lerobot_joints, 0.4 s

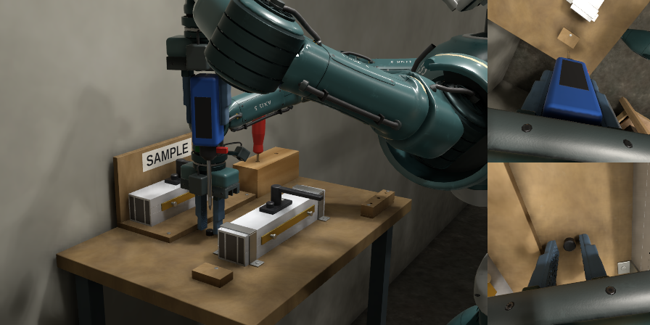R joints 89 -11 -107 52 -80 76 -24, 507 96 19, 0 0 -100, -100 8 0, 28. L joints 131 56 -106 106 -63 101 -25, 398 263 286, -1 -1 -100, -96 -27 1, 42. Torso joints 371. Base. Camera -127 1052 497, 48 -83 -29, -86 -50 0
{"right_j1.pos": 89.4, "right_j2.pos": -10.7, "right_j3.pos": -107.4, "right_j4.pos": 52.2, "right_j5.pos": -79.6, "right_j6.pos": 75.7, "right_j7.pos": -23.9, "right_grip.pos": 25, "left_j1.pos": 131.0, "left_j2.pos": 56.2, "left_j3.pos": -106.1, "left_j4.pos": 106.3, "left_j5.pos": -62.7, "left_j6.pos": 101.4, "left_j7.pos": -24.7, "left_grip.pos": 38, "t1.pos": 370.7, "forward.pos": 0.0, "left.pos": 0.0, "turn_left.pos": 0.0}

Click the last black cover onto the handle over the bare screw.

{"right_j1.pos": 89.0, "right_j2.pos": -10.6, "right_j3.pos": -107.7, "right_j4.pos": 52.5, "right_j5.pos": -80.0, "right_j6.pos": 75.2, "right_j7.pos": -24.2, "right_grip.pos": 0, "left_j1.pos": 131.0, "left_j2.pos": 56.1, "left_j3.pos": -106.0, "left_j4.pos": 106.2, "left_j5.pos": -62.6, "left_j6.pos": 101.5, "left_j7.pos": -24.7, "left_grip.pos": 29, "t1.pos": 370.8, "forward.pos": -0.1, "left.pos": 0.0, "turn_left.pos": 0.0}
